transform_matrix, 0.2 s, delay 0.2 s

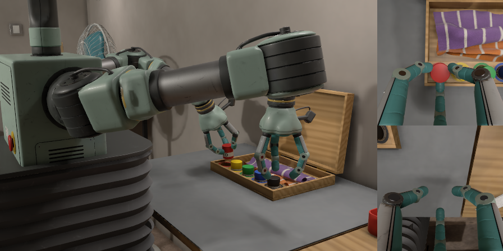R 459 -273 139, 0 0 -100, -50 -87 0, 50, tips 0 -33 147, 29 16 147, -28 16 147. L 584 112 87, 50 0 -87, 44 -86 25, 31, tips 0 24 147, 21 -11 147, -20 -11 146. Base. Camera -166 -958 451, 48 85 -22, 87 -50 -1
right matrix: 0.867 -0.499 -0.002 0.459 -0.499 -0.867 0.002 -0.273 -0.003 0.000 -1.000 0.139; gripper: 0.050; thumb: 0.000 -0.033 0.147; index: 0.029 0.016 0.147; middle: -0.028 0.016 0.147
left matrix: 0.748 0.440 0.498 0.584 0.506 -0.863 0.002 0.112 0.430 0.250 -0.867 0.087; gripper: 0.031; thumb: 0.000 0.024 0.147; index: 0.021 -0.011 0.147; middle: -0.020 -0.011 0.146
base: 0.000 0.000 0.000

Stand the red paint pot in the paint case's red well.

right matrix: 0.867 -0.499 -0.002 0.460 -0.499 -0.867 0.002 -0.271 -0.003 0.000 -1.000 0.139; index: 0.029 0.017 0.147; middle: -0.028 0.017 0.147
left matrix: 0.748 0.439 0.497 0.587 0.506 -0.862 0.001 0.115 0.429 0.251 -0.868 0.086; gripper: 0.016; thumb: 0.000 0.010 0.141; index: 0.005 0.002 0.138; middle: -0.006 -0.002 0.140
